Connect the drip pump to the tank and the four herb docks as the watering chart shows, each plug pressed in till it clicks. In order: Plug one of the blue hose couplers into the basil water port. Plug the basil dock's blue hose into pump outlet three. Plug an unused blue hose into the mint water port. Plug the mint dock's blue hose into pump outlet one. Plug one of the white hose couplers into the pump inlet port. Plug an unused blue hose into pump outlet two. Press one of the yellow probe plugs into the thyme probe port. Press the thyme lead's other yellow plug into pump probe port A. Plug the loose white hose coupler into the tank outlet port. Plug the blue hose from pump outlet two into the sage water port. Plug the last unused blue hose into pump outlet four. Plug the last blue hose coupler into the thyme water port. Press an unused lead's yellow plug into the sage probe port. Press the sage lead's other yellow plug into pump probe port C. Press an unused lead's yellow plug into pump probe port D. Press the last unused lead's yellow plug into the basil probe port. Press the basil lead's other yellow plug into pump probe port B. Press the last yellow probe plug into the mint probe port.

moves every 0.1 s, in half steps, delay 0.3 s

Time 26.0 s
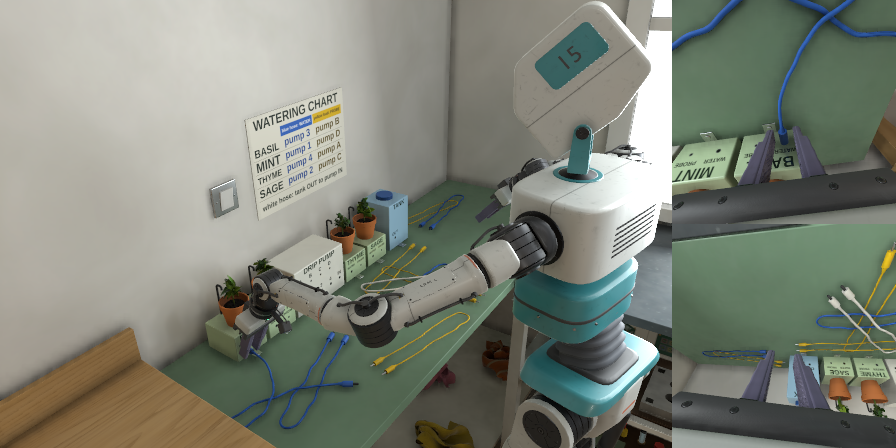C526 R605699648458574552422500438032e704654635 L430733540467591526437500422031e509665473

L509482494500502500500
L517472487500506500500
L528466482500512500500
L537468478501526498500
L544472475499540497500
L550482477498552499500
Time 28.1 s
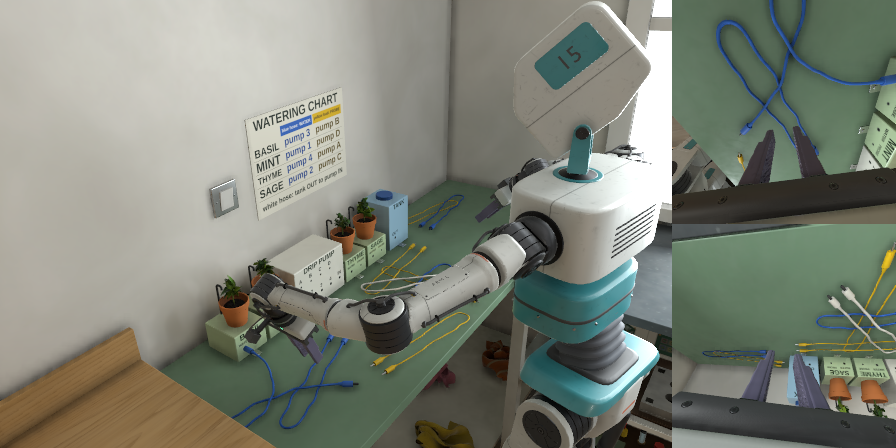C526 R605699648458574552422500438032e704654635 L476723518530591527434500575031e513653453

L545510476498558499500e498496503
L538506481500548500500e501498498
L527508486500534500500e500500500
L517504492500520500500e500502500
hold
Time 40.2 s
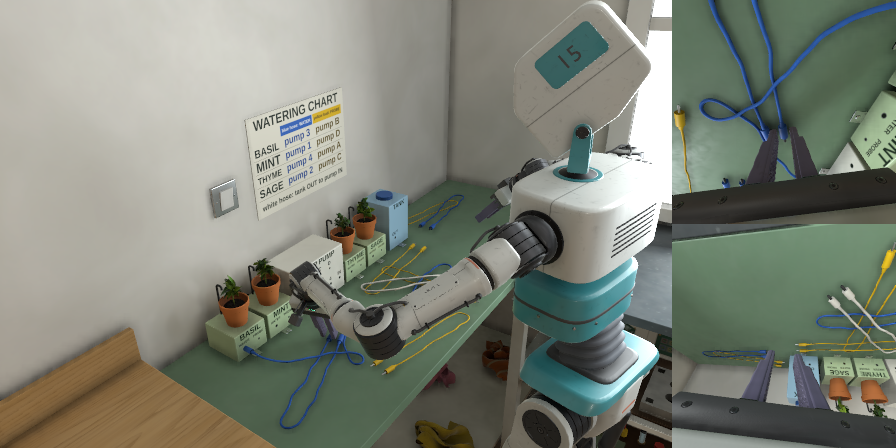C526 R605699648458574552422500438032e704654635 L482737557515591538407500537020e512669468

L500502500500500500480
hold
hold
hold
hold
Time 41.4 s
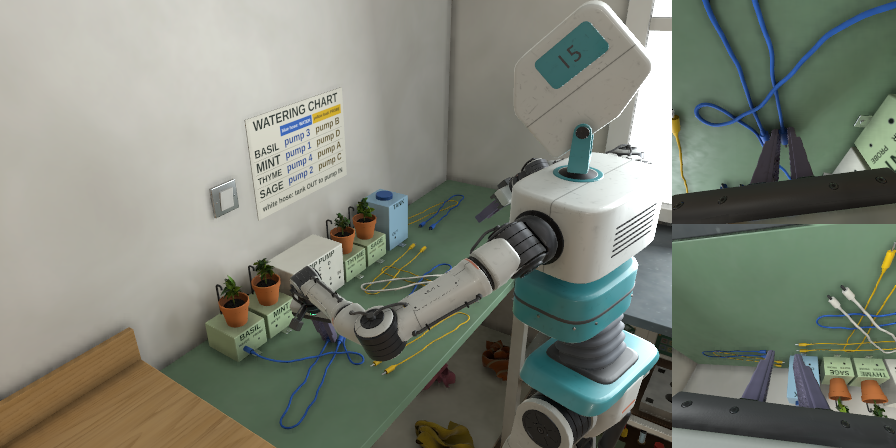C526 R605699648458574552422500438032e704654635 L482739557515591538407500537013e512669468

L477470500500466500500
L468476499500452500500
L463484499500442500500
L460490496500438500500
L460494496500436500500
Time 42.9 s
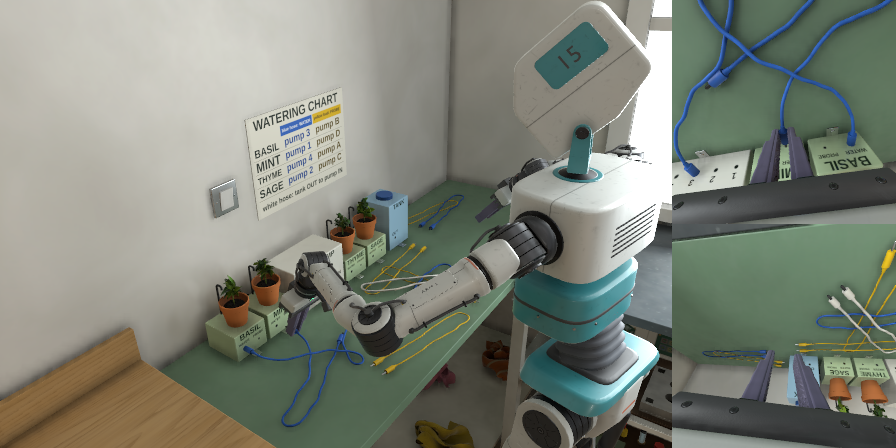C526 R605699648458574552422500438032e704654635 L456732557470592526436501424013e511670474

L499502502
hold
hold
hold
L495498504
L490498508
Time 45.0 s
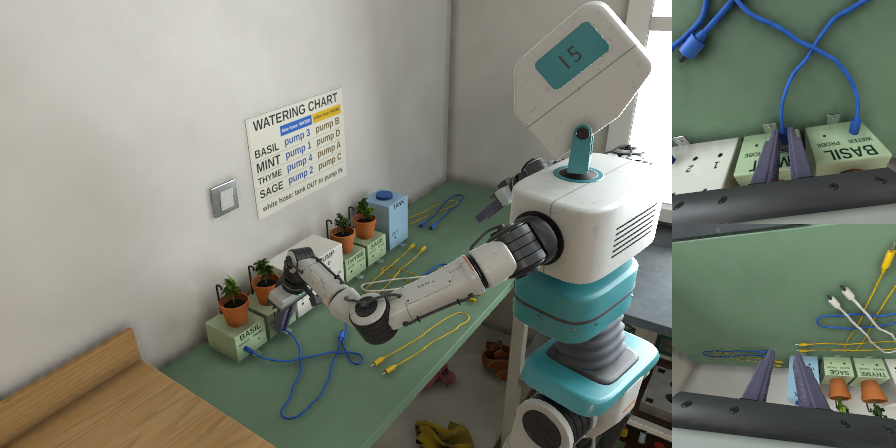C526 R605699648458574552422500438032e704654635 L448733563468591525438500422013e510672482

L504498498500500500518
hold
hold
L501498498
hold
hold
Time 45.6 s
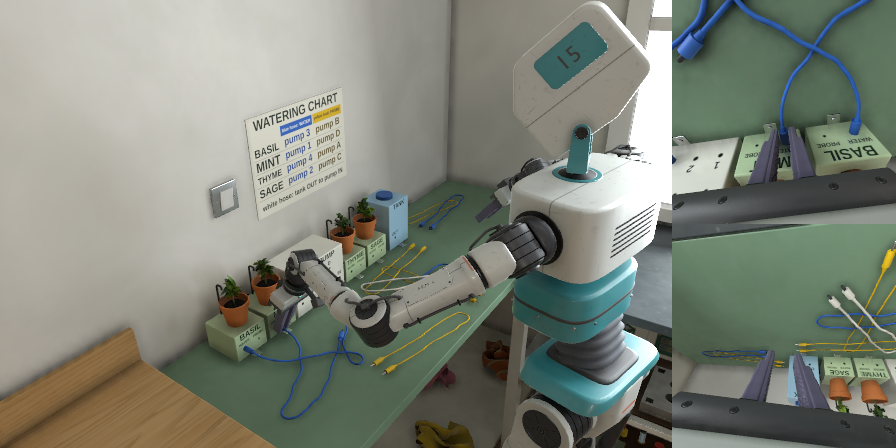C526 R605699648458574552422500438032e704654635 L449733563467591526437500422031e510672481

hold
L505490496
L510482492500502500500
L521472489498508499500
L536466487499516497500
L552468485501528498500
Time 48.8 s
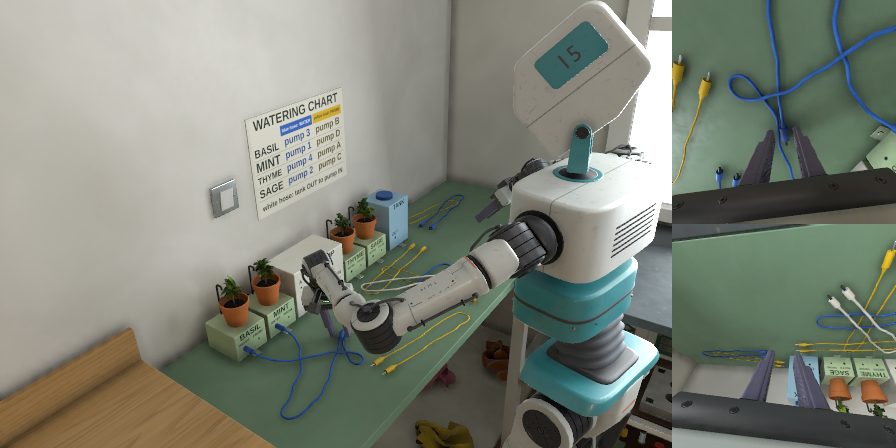C526 R605699648458574552422500438032e704654635 L490738557516596524402513516031e511670473

L500500500500500500469
L500500500
hold
hold
hold
L504516500498500499509
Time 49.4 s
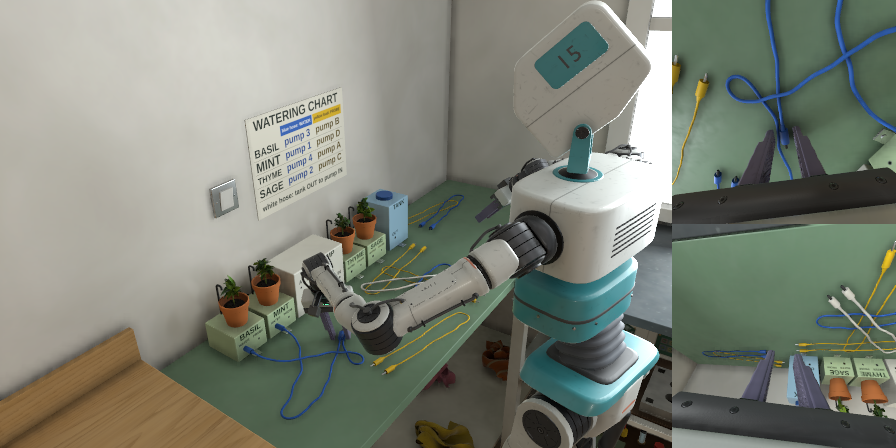C526 R605699648458574552422500438032e704654635 L490738557516596524402513516017e511670473

L504514500
hold
hold
hold
hold
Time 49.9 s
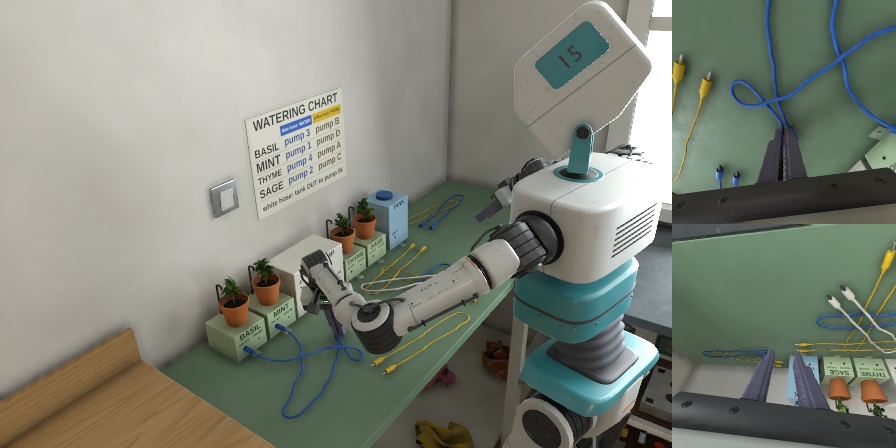C526 R605699648458574552422500438032e704654635 L490736557516596524402513516004e511669473

L503510499
hold
L503508499
L503506499
L503504499
L501502498
L501502498500500500518
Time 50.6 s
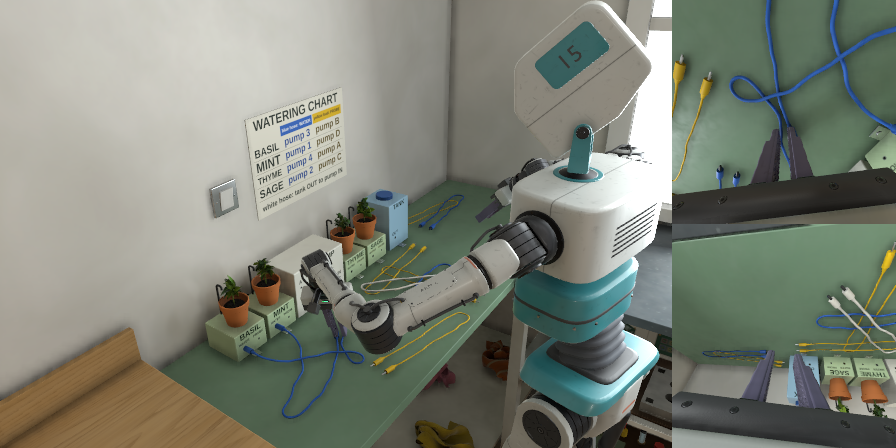C526 R605699648458574552422500438032e704654635 L490736557516596524402513516013e511669473

hold
hold
hold
hold
hold
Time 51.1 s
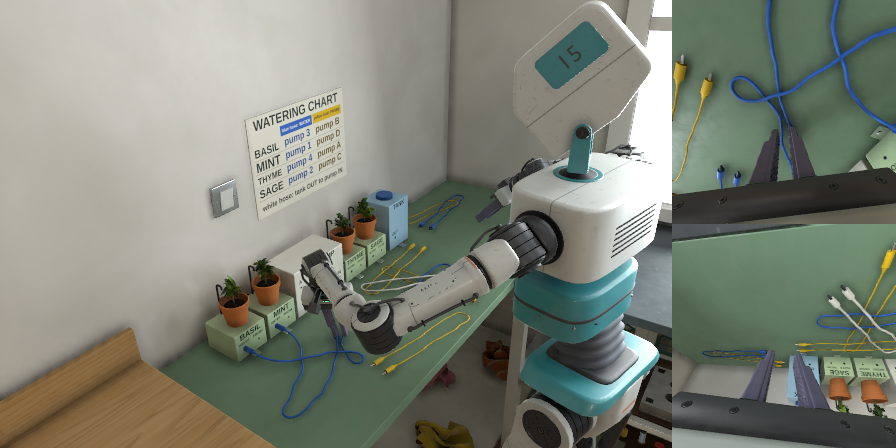C526 R605699648458574552422500438032e704654635 L490736557516596524402513516031e511669473

L500498500
L500488500
L500474500
L500462500
L500456500
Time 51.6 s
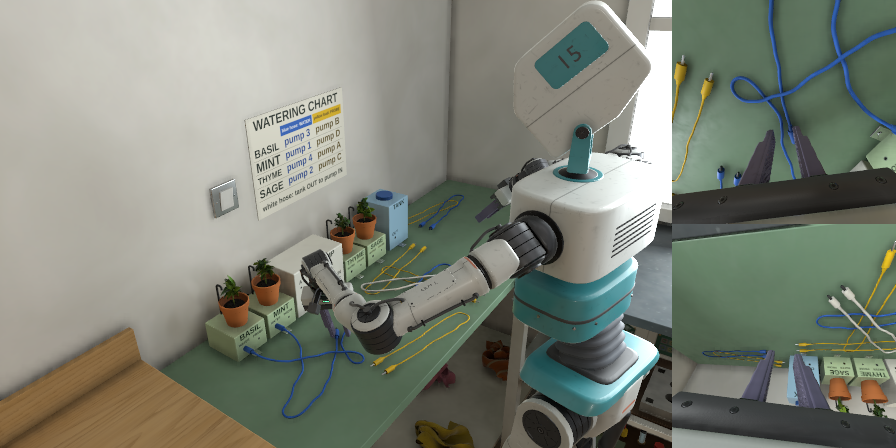C526 R605699648458574552422500438032e704654635 L490735557517596524402513516031e510668472

L500464500
L502474501
L500488500
hold
hold
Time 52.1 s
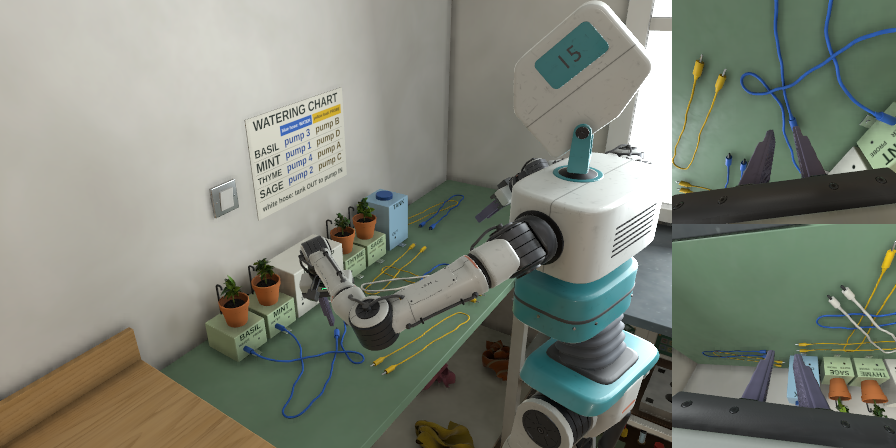C526 R605699648458574552422500438032e704654635 L490725557516596524402513516031e509665472

hold
L499502502502498501500
L498504503505494503500
L494508506510488506500
L491510506514482508500
L491510506514480511500
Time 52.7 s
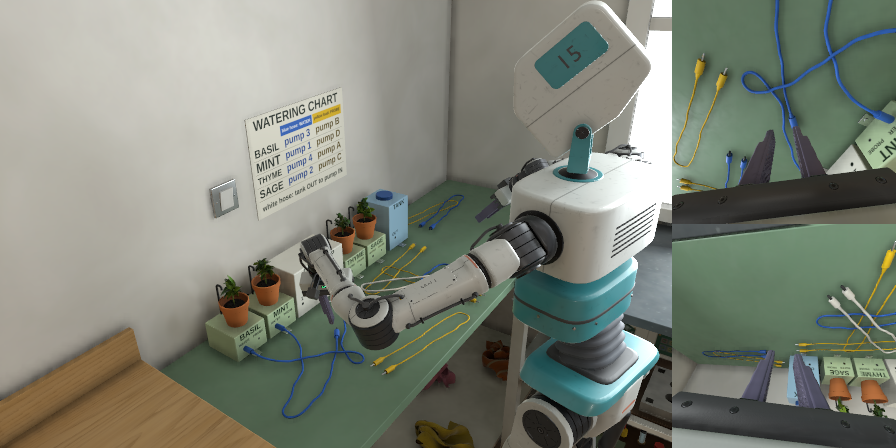C526 R605699648458574552422500438032e704654635 L490725557516595525402512515031e509665472

L493510507514482511500
L494506506512486507500
L495504504509492505500
hold
hold
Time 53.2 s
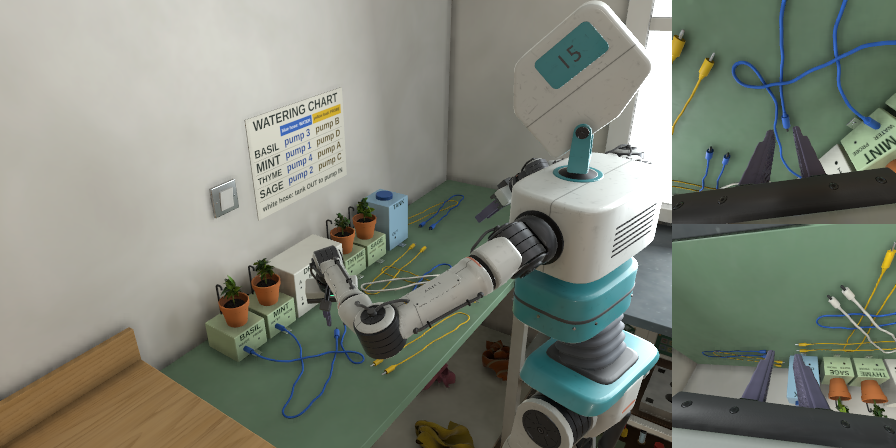C526 R605699648458574552422500438032e704654635 L488728559502592538400502500031e512664463

hold
L498510499496500495497
L500520500490502489497
L501526503489506484500
L499528502489506484500
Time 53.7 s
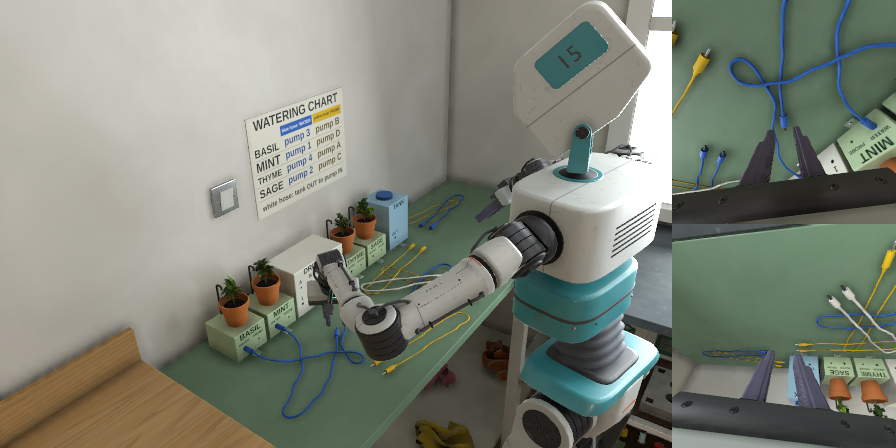C526 R605699648458574552422500438032e705654635 L487728559500591540400501497031e512663461

L500528500
L502526501497500498500
L500522500
L500516500500500500500
L500510500
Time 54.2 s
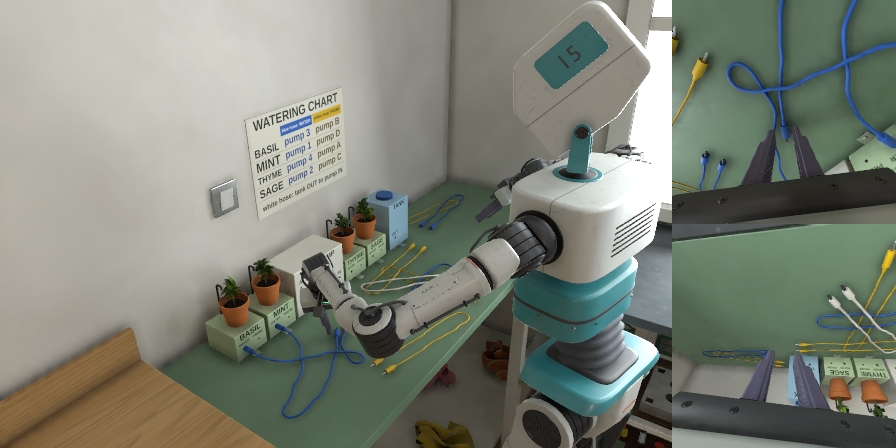C526 R605699648458574552422500438032e704654635 L487736559512594532401513500028e511669470

hold
hold
L500502500500500500472
hold
hold
hold
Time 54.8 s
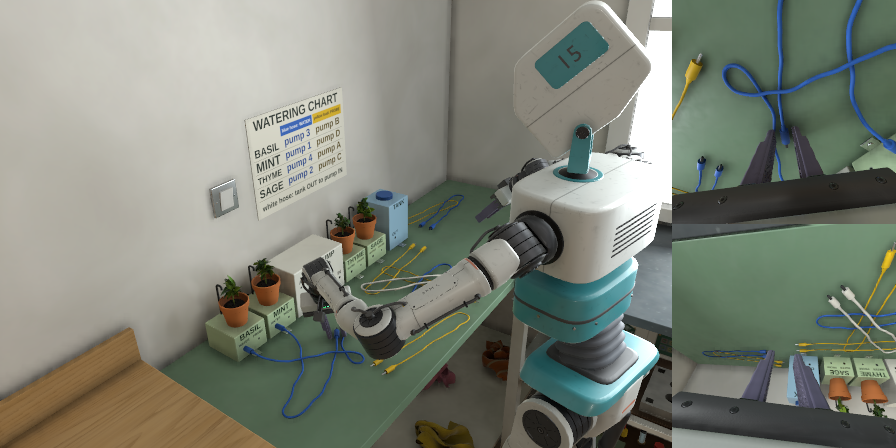C526 R605699648458574552422500438032e704654635 L487738560512594532401513500028e512670470

hold
hold
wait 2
L498492499
L498480499
L497462501
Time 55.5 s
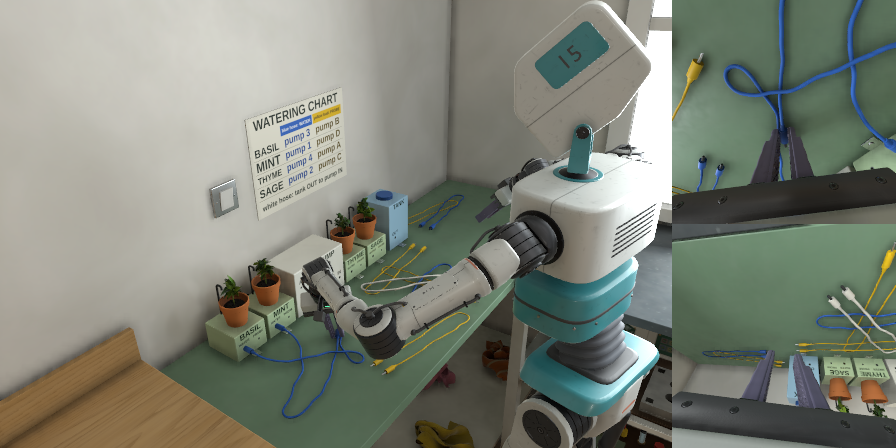C526 R605699648458574552422500438032e704654635 L488738560513594532401513500014e512670470

L498448503500496500500
L496448507499490502500
L493458512501484503500
L490472517501476503500
L487486520500470504500
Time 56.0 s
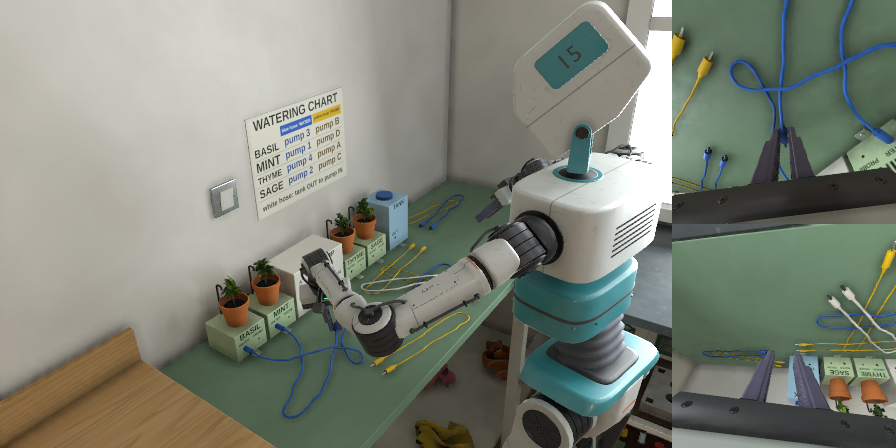C526 R605699648458574552422500438032e704654635 L487729560511594533401512498014e511667470

L485496524500466504500
L483500524500464504500
L485502524498464503500
L485502524497464505500
L485504524499466506500
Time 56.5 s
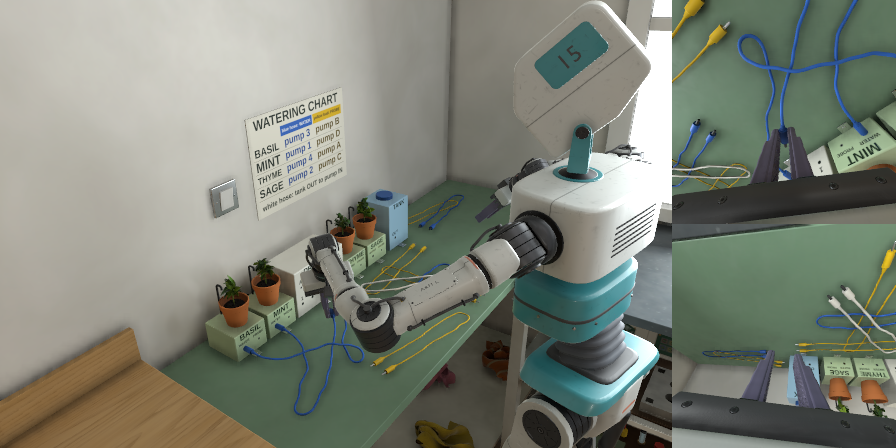C526 R605699648458574552422500438032e704654635 L483724565498594533405509471014e510667473

L486508522497466505500
L485508521498464503500
L484508523498464503500
L483510524498470503500e500506542
L477512526498476503500
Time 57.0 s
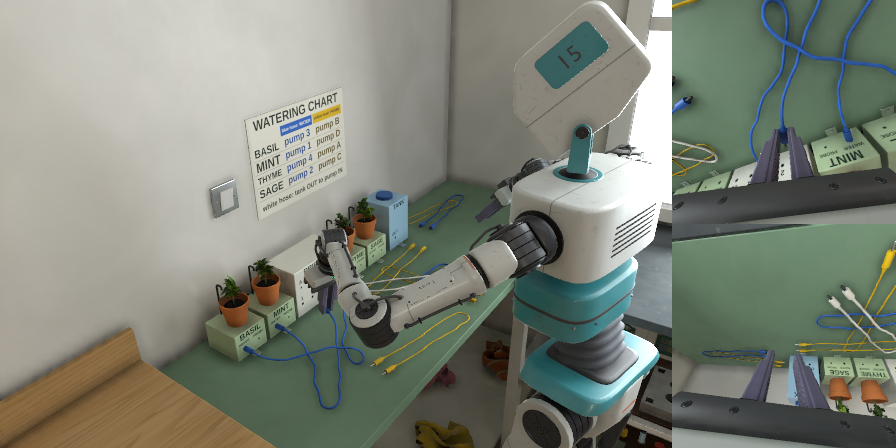C526 R605699648458574552422500438032e704654635 L480725571485595529418504443014e510670480

L474514526498484503500
L474516524499490502500
L480512518
L486508510
L492504505
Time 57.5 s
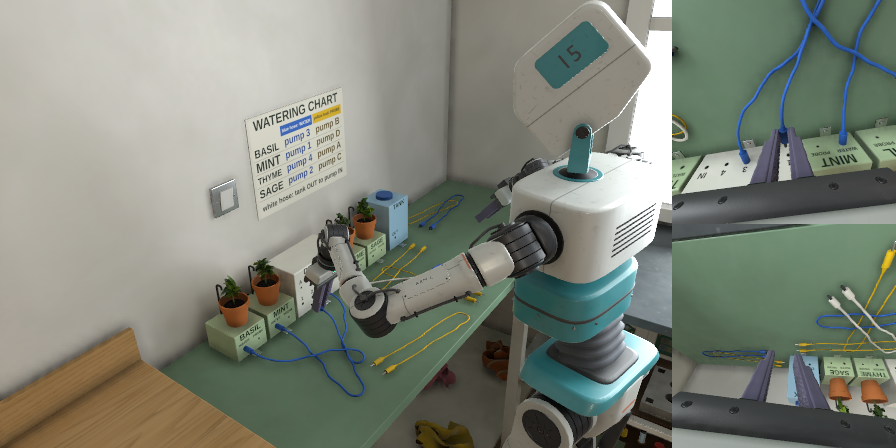C526 R605699648458574552422500438032e704654635 L473729579476595521436501423014e510673494

hold
hold
hold
hold
hold
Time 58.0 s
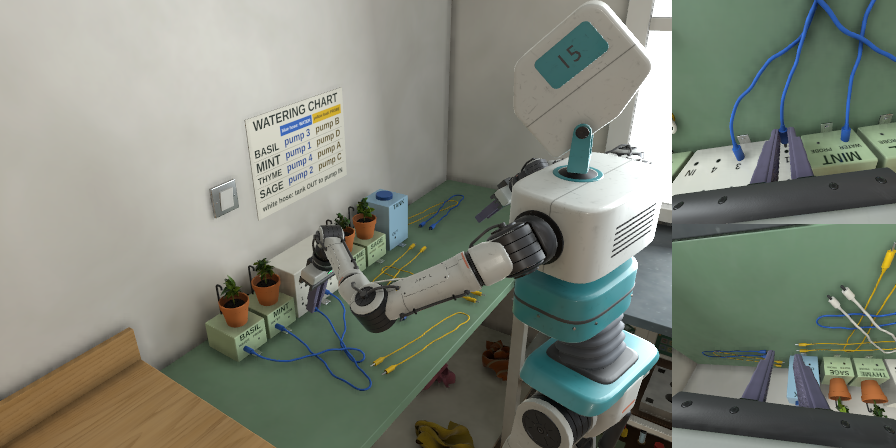C526 R605699648458574552422500438032e704654635 L470730581475595521437501423014e511673495

L497500505502498504500
L492498509503498507500
L492498509504500505500
L491500506
L492500505
L493498507
L489500510
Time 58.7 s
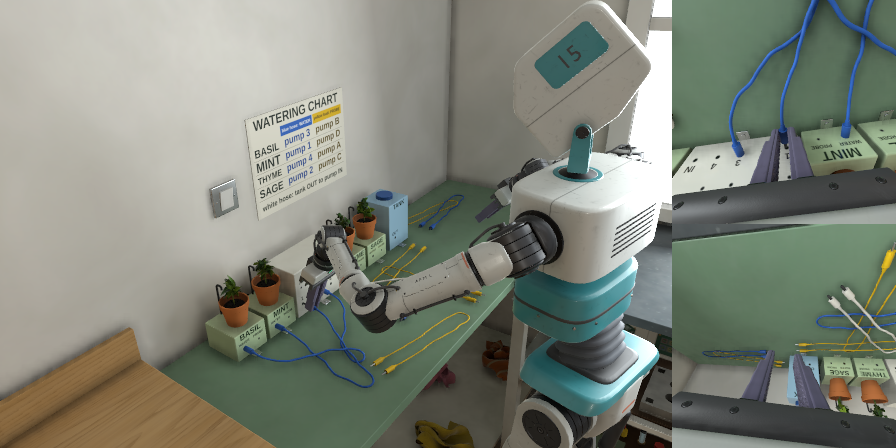C526 R605699648458574552422500438032e704654635 L469730582472593523437500422014e511674496

L484498514
L481496516
L481496516
L480496518
L477496519504500505500
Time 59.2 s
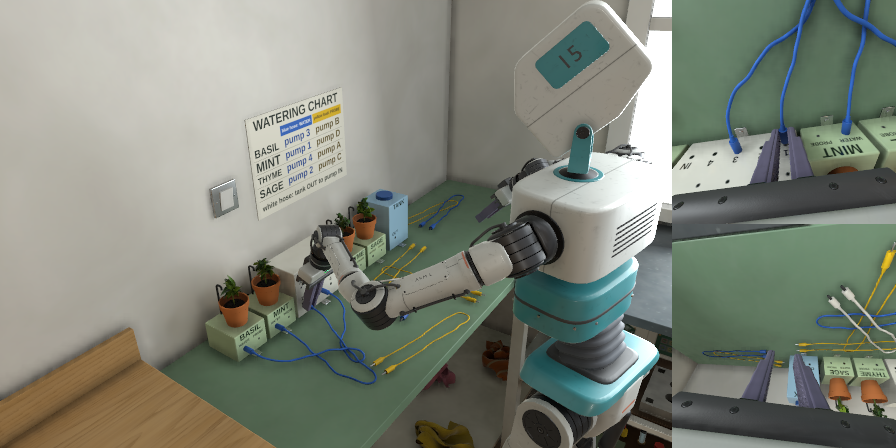C526 R605699648458574552422500438032e704654635 L467730584473594522437500422014e511673499

hold
hold
L492498505
L501498498
L504498498
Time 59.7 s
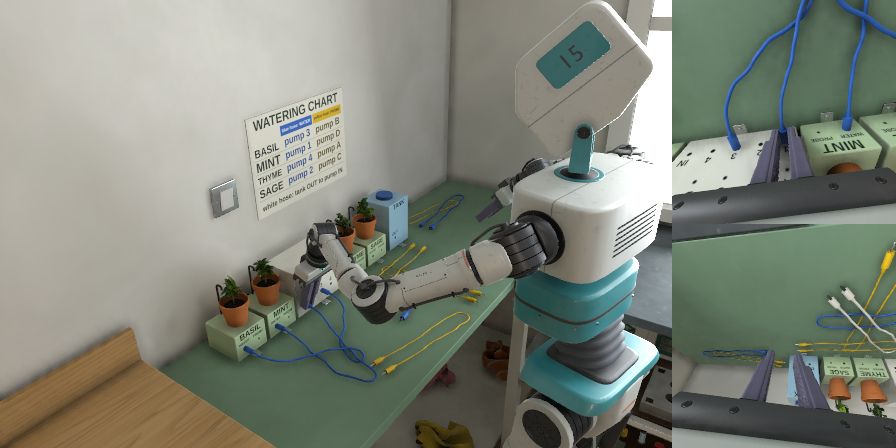C526 R605699648458574552422500438032e704654635 L466730585475594521437500422014e511672502

hold
hold
L504498498500500500517
hold
hold
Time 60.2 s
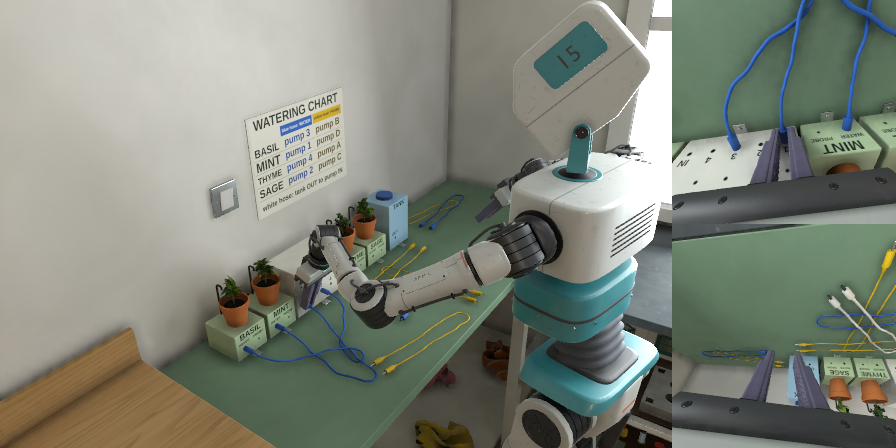C526 R605699648458574552422500438032e704654635 L466730585472593523437500422014e511673499

hold
hold
hold
hold
L500500500
hold
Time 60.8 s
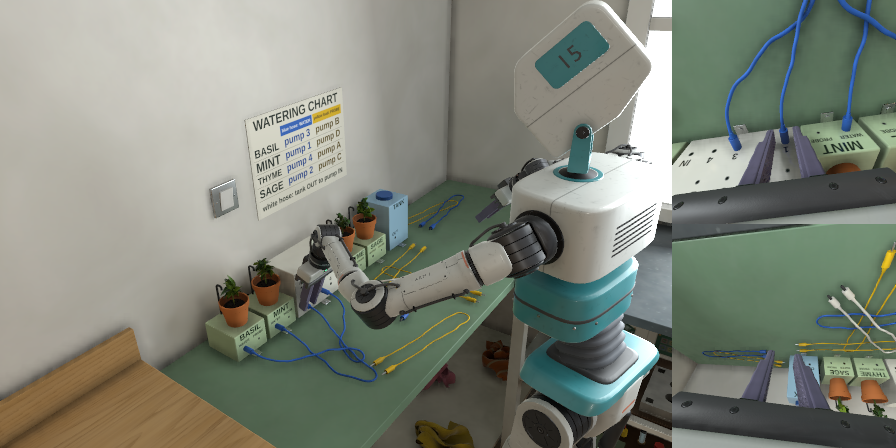C526 R605699648458574552422500438032e704654635 L466730584472593523437500422031e511673499

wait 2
L504492498
L509482494500502500500
L521472492500506500500
L536466492500510500500
L556468501500522500500
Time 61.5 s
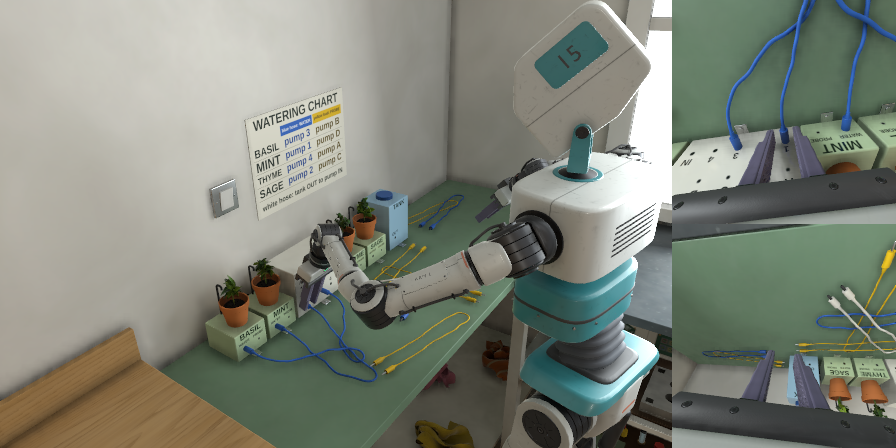C526 R605699648458574552422500438032e704654635 L467728584472593523437500423031e511673498

L571474511500534500500
L584484524500546500500
L593492532500554500500e498498499
L599496533501556498500
L599494533501556498500
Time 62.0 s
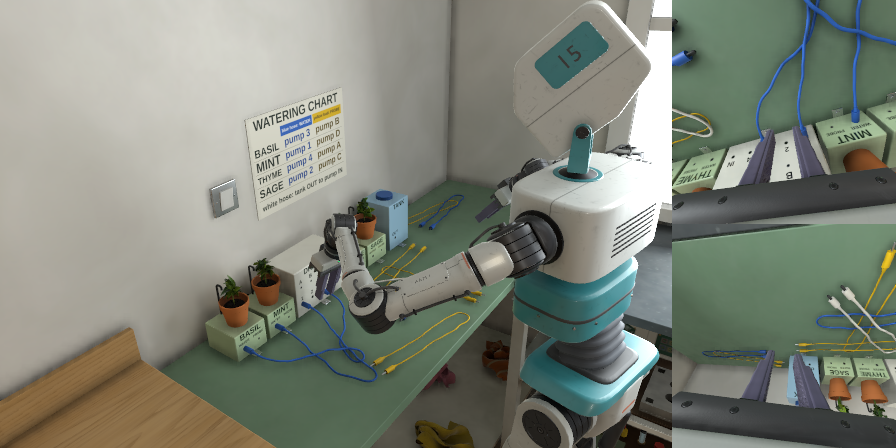C526 R605699648458574552422500438032e704654635 L484720586478593530419500442031e510672492

L598496535501556498500
L598494535501556498500
L598496535501556498500
L599498533500556500500
L598502532500556500500
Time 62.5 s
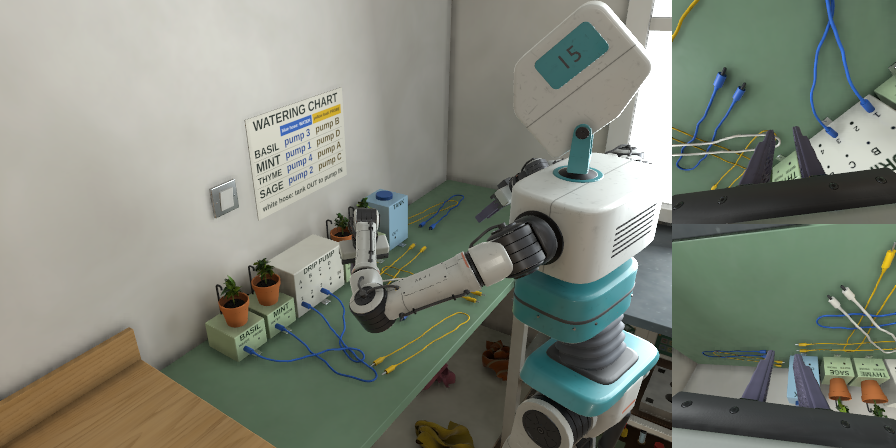C526 R605699648458574552422500438032e704654635 L511719595497593537400500493031e511673497

L595504533501556498500
L593508532501554498500
L594514530501554498500
L593514532503554499500
L592514531503552499500
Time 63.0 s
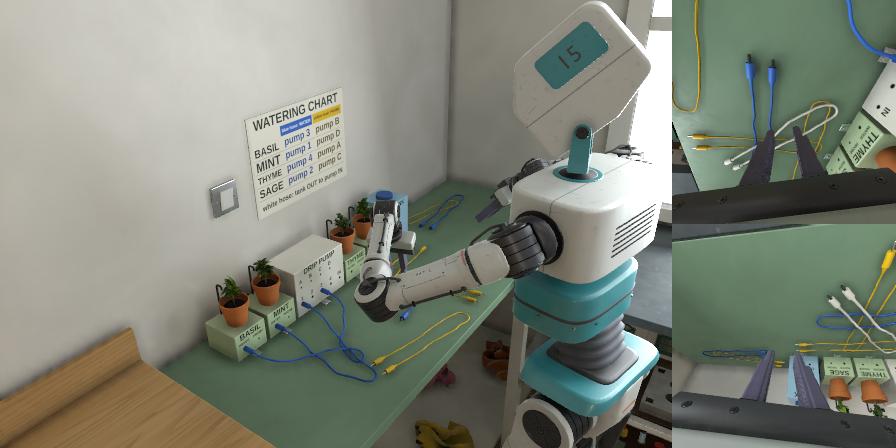C526 R605699648458574552422500438032e704654635 L539720604518593534411500546031e514675510

L592516531501552498500
L592516531501554498500
L592514531501554498500
L590514530501552498500
L582512527501546498500
